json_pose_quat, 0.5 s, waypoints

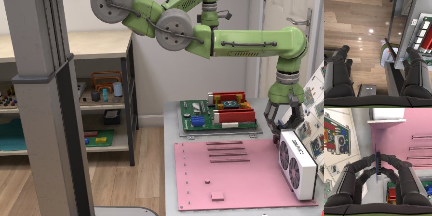R 624 -180 66, 0 0 -100, -100 -6 0, 6, tips 18 -10 145, 18 12 146, -18 12 146, -18 -10 146. L 436 356 168, 0 0 -100, 13 -99 0, 126, tips 18 74 147, 18 -74 147, -18 -74 147, -18 74 147. Base. Camera 368 -1186 588, -8 91 -41, 100 7 -4
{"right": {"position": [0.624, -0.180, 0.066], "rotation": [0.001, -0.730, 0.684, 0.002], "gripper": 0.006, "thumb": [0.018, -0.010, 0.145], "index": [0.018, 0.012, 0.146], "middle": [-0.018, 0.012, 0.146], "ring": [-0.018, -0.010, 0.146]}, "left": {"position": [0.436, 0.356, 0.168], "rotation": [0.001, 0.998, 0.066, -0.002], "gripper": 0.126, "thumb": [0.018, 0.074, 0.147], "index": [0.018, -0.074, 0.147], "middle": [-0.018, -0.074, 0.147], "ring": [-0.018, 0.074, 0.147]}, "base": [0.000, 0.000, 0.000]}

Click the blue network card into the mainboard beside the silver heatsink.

{"right": {"position": [0.580, -0.139, 0.114], "rotation": [0.001, -0.733, 0.680, -0.001], "gripper": 0.000, "thumb": [0.018, 0.018, 0.127], "index": [0.018, -0.030, 0.117], "middle": [-0.018, -0.029, 0.116], "ring": [-0.018, 0.031, 0.116]}, "left": {"position": [0.435, 0.356, 0.169], "rotation": [0.000, 0.998, 0.062, -0.001]}, "base": [0.000, 0.000, -0.001]}
